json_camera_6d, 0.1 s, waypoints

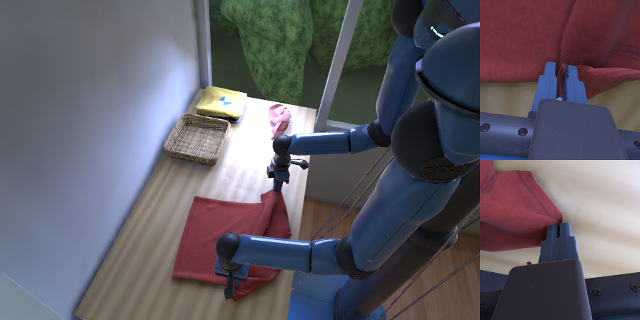R 146 109 1264, -1 71 71, -17 -70 70, 2. L -19 382 1019, 4 67 74, 97 15 -19, 12. Base. Camera 1036, 3 -66 -75
{"right": {"position": [0.146, 0.109, 1.264], "rotation": [-0.985, 0.113, -0.131, -0.172, -0.696, 0.697], "gripper": 0.002}, "left": {"position": [-0.019, 0.382, 1.019], "rotation": [0.242, -0.724, 0.646, 0.969, 0.154, -0.191], "gripper": 0.012}, "base": [0.000, 0.000, 0.000]}

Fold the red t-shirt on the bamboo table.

{"right": {"position": [0.146, 0.108, 1.264], "rotation": [-0.983, 0.113, -0.146, -0.183, -0.694, 0.697], "gripper": 0.009}, "left": {"position": [-0.018, 0.382, 1.018], "rotation": [0.241, -0.724, 0.647, 0.970, 0.154, -0.190], "gripper": 0.021}, "base": [0.000, 0.000, 0.000]}
